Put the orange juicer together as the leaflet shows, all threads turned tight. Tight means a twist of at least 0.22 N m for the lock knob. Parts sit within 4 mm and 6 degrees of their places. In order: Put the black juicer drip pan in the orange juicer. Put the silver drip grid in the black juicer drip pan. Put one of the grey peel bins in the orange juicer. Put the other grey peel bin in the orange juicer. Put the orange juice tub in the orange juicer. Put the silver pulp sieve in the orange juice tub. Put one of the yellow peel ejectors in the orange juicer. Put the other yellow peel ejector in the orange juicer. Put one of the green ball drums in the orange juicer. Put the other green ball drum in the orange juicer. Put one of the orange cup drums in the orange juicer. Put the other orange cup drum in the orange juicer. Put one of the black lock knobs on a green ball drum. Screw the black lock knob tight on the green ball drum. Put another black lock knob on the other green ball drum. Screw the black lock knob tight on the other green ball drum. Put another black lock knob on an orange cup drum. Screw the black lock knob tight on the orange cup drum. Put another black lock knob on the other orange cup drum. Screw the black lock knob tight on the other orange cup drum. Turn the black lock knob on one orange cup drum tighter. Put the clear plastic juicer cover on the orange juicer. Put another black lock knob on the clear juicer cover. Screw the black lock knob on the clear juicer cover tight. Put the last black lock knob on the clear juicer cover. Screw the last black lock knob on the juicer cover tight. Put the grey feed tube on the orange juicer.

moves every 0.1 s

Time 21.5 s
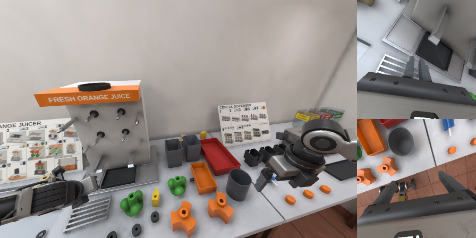C524 R578587313498599516600500510110e628535252 L413615330486578561583475550013e375545247

L503502481489475480500
L503502481489475481500e500495500
L503501481489474483500
L503501481488473485500
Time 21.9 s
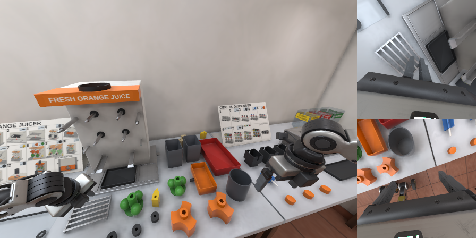C524 R578587313498599516600500510110e628535252 L414616321490590543549467581013e375543246

L503501481488472486500
L503501481488472487500
L503500481487472489500
L503502481487472491500
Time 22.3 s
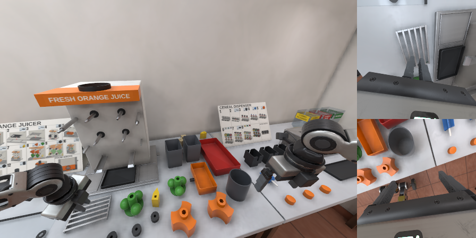C524 R578588313498599516600500510110e628535252 L415616314494597525511475596013e375543246

L503506481487472492500
L502512484489477494500
L501518491493486497500
L501518496497493499500
